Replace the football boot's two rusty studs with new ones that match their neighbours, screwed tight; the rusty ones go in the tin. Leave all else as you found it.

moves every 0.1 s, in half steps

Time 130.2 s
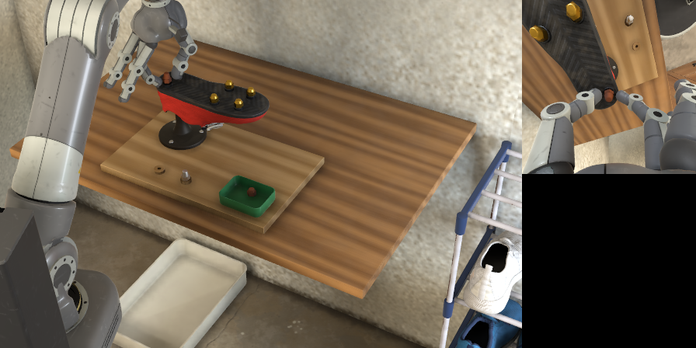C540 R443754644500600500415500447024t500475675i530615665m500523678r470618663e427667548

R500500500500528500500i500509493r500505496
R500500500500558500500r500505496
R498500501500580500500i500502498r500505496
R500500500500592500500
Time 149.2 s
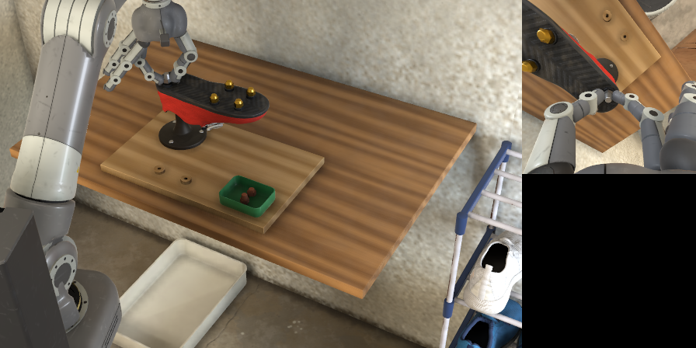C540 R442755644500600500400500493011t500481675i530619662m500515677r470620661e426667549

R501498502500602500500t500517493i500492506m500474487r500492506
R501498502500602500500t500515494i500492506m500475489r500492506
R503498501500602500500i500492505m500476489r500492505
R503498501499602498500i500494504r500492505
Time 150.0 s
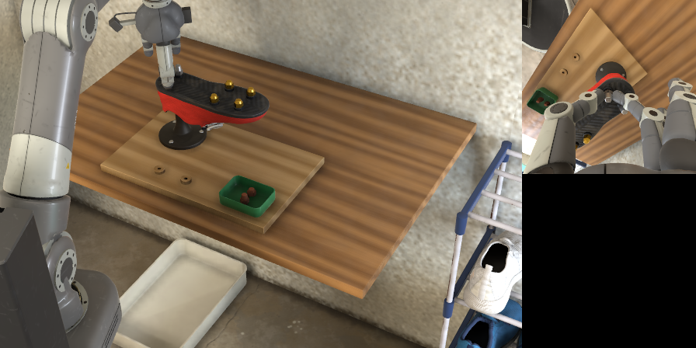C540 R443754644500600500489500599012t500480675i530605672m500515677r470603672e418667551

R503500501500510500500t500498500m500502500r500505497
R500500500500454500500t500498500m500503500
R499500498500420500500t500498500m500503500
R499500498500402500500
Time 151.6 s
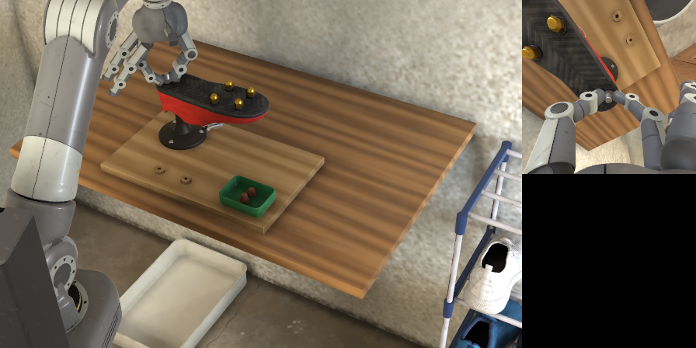C540 R443755644500600500403500475011t500481675i530618663m500515677r470619661e427667548

R501498502500598500500i500492506m500475489r500492506
R501498502499600498500i500492505r500492506
R501498502499602498500i500492505r500492505
R501498502500604500500i500492505r500492505
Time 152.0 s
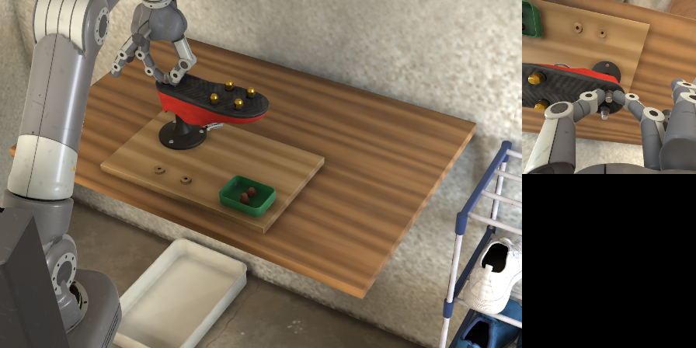C540 R443755644500600500409500540011t500481675i530609669m500515677r470611668e422667549

R501498502500602500500t500515494i500492505m500476489r500492505
R501498502500602500500i500492504m500477489r500492505
R503498501500600500500t500512496i500496502m500482493r500495503
R503500501500588500500t500504499i500502499m500494498r500501499
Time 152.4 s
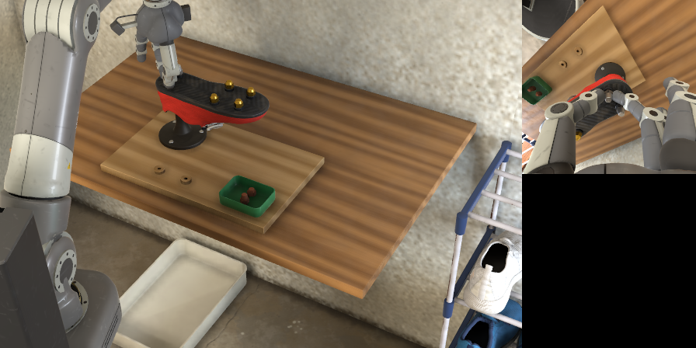C540 R443755644500600500465500594011t500481675i530599674m500515677r470601674e419667551

R503500501500570500500t500499500i500505497m500501500r500505497
R503500501500538500500t500499499m500502500
R502500499500512500500t500498499m500503500
Rt500498499m500503500
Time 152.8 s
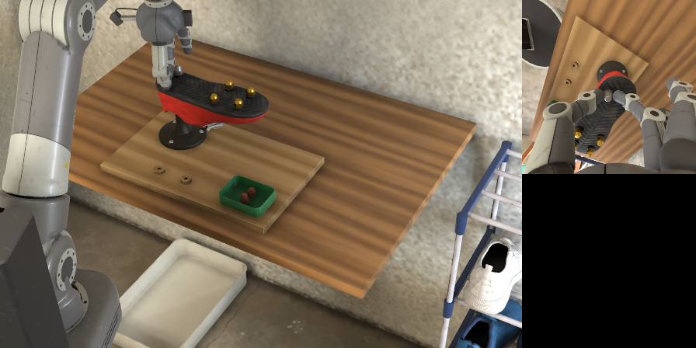C540 R443754645500600500507500600016t500478675i530603672m500517677r470605671e417667551

Ri500501500
R498500501500494500500t500499500i500503499m500503500r500503498
R500500500500470500500i500511493m500503500r500511493
R499500498500442500500t500499501i500515490r500514490
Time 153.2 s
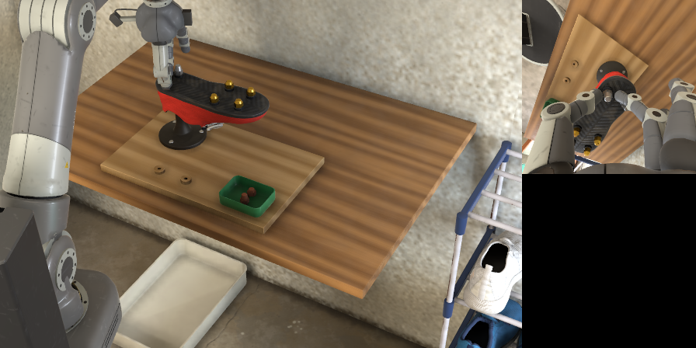C540 R443754645500600500497500600021t500477675i530608670m500521677r470609669e418667551

R499500498500420500500t500498501i500514489m500502501r500513490
R500500500500404500500i500509492r500509493
R500500500500398500500i500504496r500506495
R499500498500398500500
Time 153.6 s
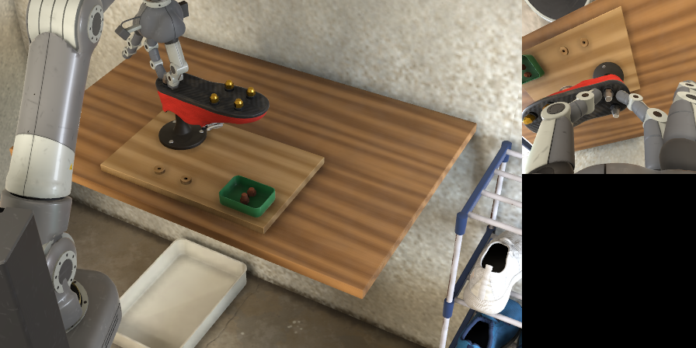C540 R443754644500600500441500581024t500475676i530618663m500523678r470623659e421667550

R499500498500398500500i500508493
R500500500500396500500t500501500i500506494m500498500r500501499
R500500500500398500500t500504500m500494500
R499500498500402500500
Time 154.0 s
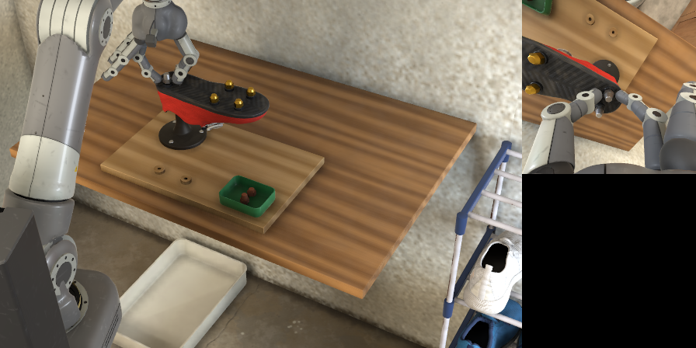C540 R443754644500600500400500505021t500476676i530621660m500521678r470625657e425667549

R499500498500410500500t500504500m500495499
R500500500500422500500t500501500m500499499
R500500500t500507498i500503497m500487495r500497503
R500500500500520500500t500515494i500499500m500476489r500493506
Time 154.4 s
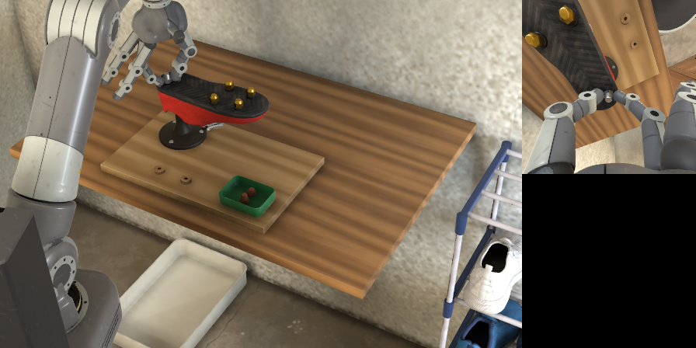C540 R443755644500600500412500453014t500479676i530619662m500517677r470624657e428667548

R500500500500564500500t500519492i500496503m500470486r500493506
R501498502500588500500t500516493i500495504m500474487r500492506
R501498502500598500500t500515494i500496503m500476489r500492506
R501498502500600500500t500514494i500498502m500477490r500492506
